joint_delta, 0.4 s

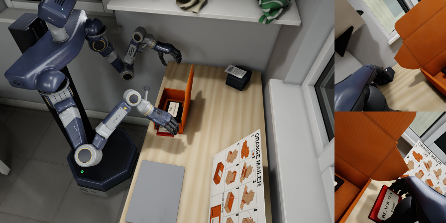R joints 40 65 -69 107 32 -88 50, 549 -154 923, 15 -2 -99, 99 -2 15, 80, tips 15 1 126, 21 95 126, 4 96 125, -13 97 122, -28 93 107. L joints 35 30 -15 127 27 -93 -5, 485 263 976, 42 -4 -91, -90 8 -42, 72, tips 15 -3 124, 21 -91 125, 4 -91 126, -13 -91 121, -27 -89 109. Torso joints 487. Base. Camera 723 -834 1872, -15 63 -76, 97 22 -1

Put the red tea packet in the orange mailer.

R323543516422510431584485t500513501i499492501m500497500r500499500l500500500 L500499500500501500499501t500500500i500500500m500500500r500500500l499497499 B500500500
